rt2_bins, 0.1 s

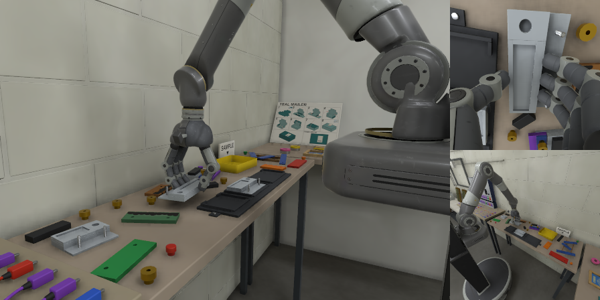R 553 14 855, 3 0 -100, 97 22 3, 42, tips 0 -33 175, 30 31 177, 0 31 178, -30 31 178. Base. Camera 27 648 1085, 54 -82 -17, -84 -55 1

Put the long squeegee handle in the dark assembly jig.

0 127 120 133 129 129 108 210 128 128 128 128 128 128 128 128 128 128 128 128 128 128 128
